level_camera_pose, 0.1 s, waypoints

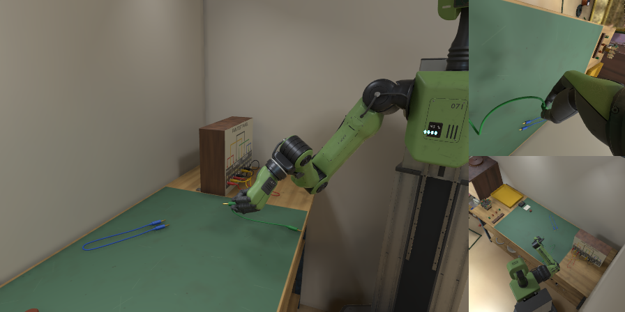R 6 354 730, -76 47 46, -20 50 -84, 0, tips 12 37 124, 16 59 125, 7 45 65, -10 42 58. Base. Camera 478, 0 28 96, 100 -1 0
R501589433424547546480550416000t500500500i500500500m500500500r500500500 B500500500

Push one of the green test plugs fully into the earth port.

R510587425426552542498561421000t500509497i501492498m500500499r500501499
